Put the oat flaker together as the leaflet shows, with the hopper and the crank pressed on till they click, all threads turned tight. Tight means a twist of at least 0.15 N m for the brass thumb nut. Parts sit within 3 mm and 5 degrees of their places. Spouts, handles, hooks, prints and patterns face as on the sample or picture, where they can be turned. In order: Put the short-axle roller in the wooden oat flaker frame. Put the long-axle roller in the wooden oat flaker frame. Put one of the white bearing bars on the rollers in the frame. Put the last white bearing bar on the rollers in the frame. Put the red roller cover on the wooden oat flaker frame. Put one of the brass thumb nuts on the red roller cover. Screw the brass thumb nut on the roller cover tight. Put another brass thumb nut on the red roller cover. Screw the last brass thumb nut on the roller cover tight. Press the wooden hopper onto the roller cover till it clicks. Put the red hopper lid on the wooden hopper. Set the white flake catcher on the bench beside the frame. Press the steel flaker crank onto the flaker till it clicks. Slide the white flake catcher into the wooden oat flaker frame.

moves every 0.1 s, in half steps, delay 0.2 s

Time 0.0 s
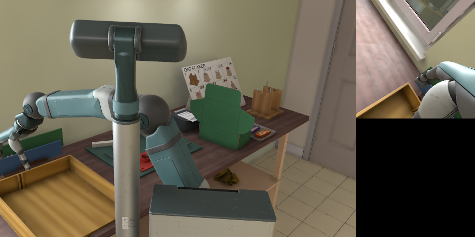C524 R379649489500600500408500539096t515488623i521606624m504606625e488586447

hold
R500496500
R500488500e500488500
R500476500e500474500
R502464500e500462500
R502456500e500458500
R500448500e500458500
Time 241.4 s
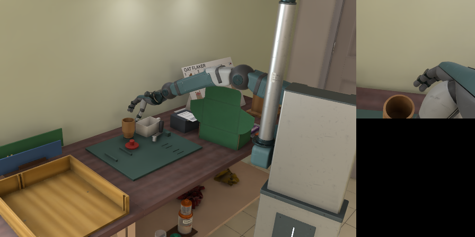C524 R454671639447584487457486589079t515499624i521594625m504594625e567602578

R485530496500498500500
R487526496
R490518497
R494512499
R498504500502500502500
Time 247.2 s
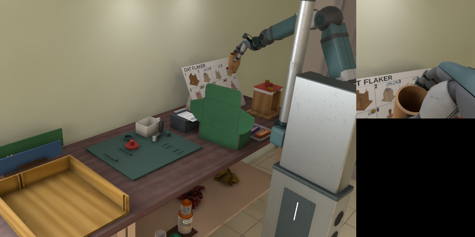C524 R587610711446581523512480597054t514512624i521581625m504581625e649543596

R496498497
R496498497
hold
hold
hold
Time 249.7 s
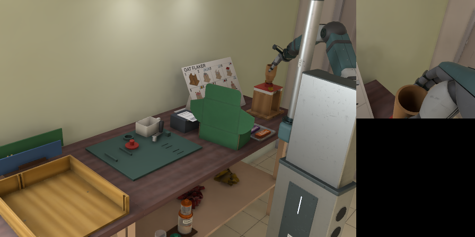C524 R643633750456584531541488590054t514512624i521581625m504581625e667561625

hold
R498502498
R498508498500498498500
R500516500
R500520500
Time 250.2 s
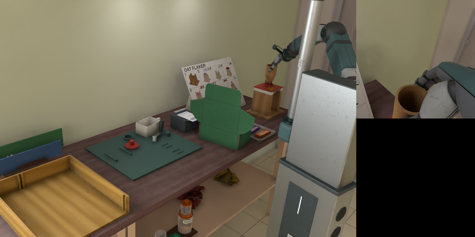C524 R643634750457584531541488590054t514512624i522581625m505581625e667561625

R500520500
R500516500
hold
hold
hold
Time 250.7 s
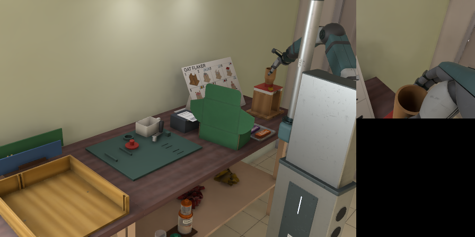C524 R643639750457585531541488591054t514512624i522581625m505581625e666563627

R502506500t503536491i498476495m500487497
R502512500t504538490i498475495
R500516500500502502500
R500520498
R500526500
R500530500
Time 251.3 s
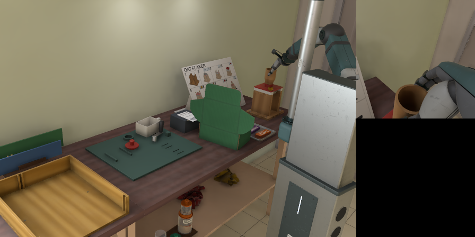C524 R643640750456584532541487590054t516512624i521581625m505581625e666563627

R500530500
R500530500
hold
hold
R500520500
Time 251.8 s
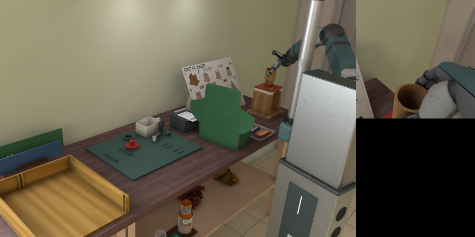C524 R643640750456584533541486590053t518513624i521582625m505581624e666563627

R500510500
R498502500
R498496500
R498496500
hold
